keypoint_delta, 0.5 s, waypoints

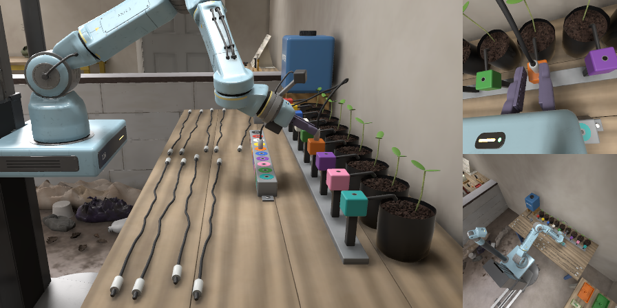R 174 232 875, 88 48 -1, -1 0 -100, 19. Base. Camera 359, 0 31 95, 100 1 0

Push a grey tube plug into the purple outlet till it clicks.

R466413531420590471400590473 B500500500
